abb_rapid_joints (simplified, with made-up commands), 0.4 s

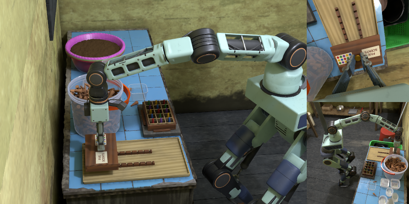R joints 1 72 -39 50 41 68 -11, 675 -187 95, 0 0 -100, 37 93 1, 21. Torso joints 264. Base. Camera 1173 1014 1109, -43 -72 -54, -87 49 3
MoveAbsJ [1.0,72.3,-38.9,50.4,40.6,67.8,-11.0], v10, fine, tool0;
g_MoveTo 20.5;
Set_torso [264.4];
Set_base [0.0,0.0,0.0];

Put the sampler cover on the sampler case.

MoveAbsJ [-8.9,57.6,-41.4,78.7,40.8,59.1,-18.8], v300, fine, tool0;
g_MoveTo 0.3;
Set_torso [263.1];
Set_base [-0.2,0.1,0.0];
